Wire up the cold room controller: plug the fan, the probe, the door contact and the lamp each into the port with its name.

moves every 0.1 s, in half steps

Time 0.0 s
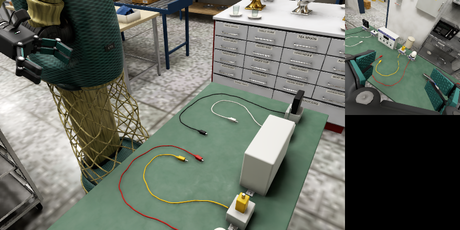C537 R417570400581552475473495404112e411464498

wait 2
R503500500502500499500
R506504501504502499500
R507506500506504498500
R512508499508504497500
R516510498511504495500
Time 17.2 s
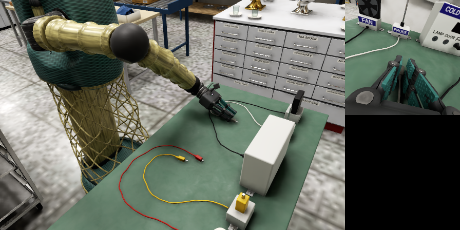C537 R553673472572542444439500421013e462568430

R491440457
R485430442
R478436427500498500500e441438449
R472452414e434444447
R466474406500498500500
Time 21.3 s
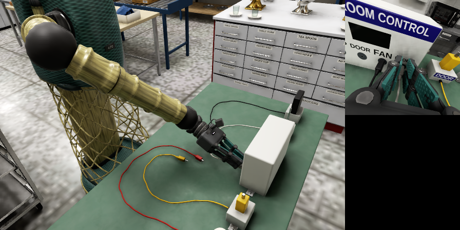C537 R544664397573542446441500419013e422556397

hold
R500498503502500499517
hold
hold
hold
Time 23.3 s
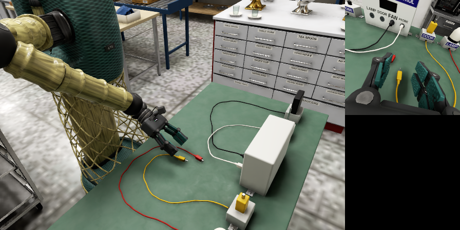C537 R492665419572553454446500416054e391548386

R489510505
hold
hold
R502510496498498497473
R504520492495494494500
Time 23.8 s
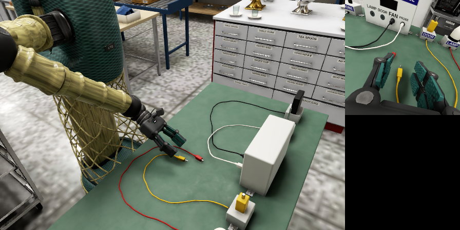C537 R492667419573551455447500415040e390551386

R506528491493492490500
R505528494495492489500
R505526496497494492500
R504522499496496495500
R503514500
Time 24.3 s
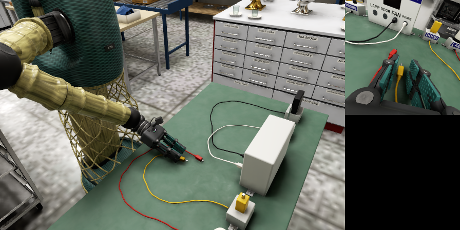C537 R493674417579544457452500412027e390560383

R501506502500500500473
hold
R498502501
hold
hold
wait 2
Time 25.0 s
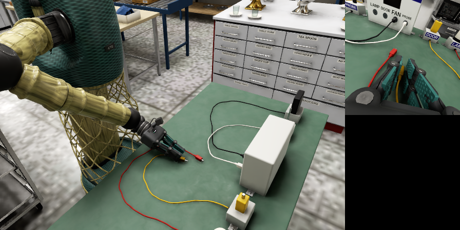C537 R493674417579544457452500412013e390561383

R508484501e506484505
R521464502e509468509
R538442504500502500500e515454514
R551432509500504500500e526448518
R569438514500506500500e549452526
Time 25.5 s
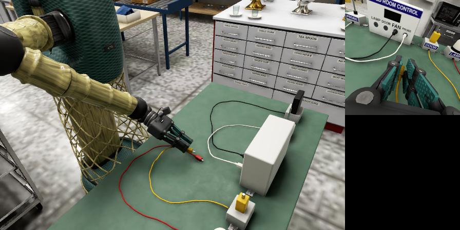C537 R502662418578544455450500413013e394552386

R585454517500506500500
R593476521500506500500
R595490525500506500500
R596500526500506500500
R596504526500506500500
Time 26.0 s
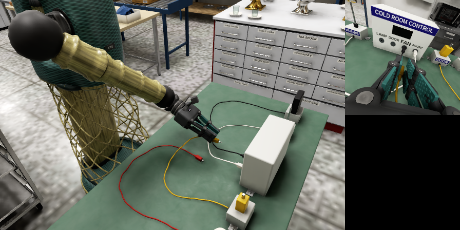C537 R528658424575545451445500417013e416549396

R597510518500506500500e584512543
R596514506500506500500e579518544
R586520489
R571524478500502500500
R550522473
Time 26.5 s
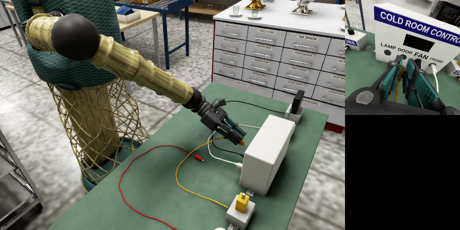C537 R551663423572545448441500419013e434554405

R531516478
R513508488
R502502496
hold
hold
R504498495499500498500
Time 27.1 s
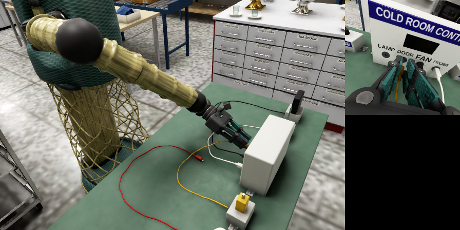C537 R554664420573545448442500419013e436557406

R510496490499502498500
R511498492499502498500
R510500493
R511500492
R515498489
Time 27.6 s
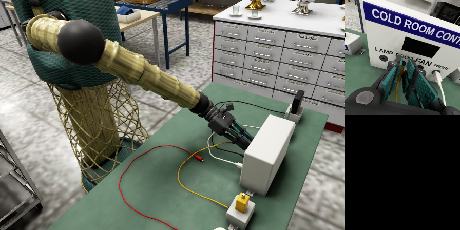C537 R557664418573544447441500419013e437558406

R516498488
R519498486
R521498485
R526500481e510504507
R521500482
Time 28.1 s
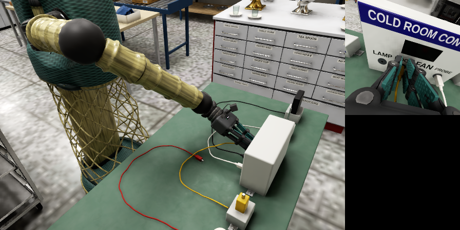C537 R559664417572545447441500419013e438558407

hold
hold
R508500491
R502500496
R499500498
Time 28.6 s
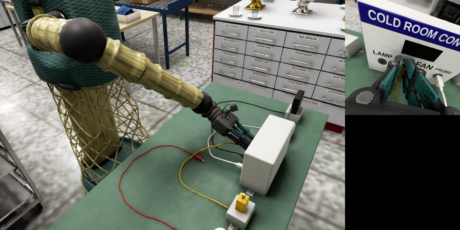C537 R559664417572545447441500419013e438557407

R496500501
hold
hold
R498498501500500500517
hold
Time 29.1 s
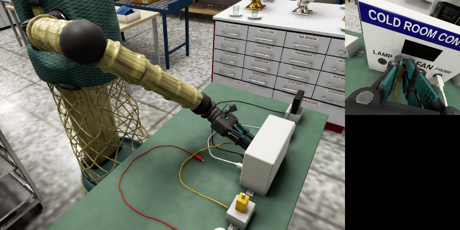C537 R559664417573544447441500419016e437558407

hold
R498500501
R492494506
R478484514
R457472522
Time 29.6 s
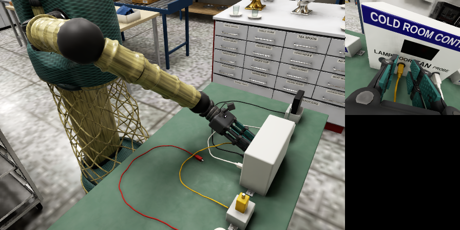C537 R557662418573543447441500419030e436557406

R431468528501502502500e465458486
R413472524504506505524
R404484511505508506500
R400498499505506506500
R397508491505506506500
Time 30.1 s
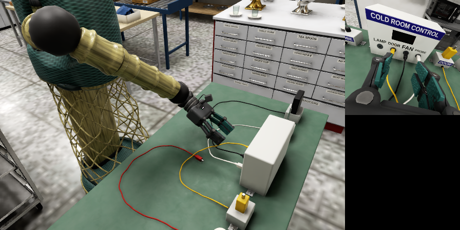C537 R533657422569548446438500422054e423548400

R400518489505506506500e444494471
R406530490505508506500e454502474
R421534491504506505500
R444536494502504503500
R468528496
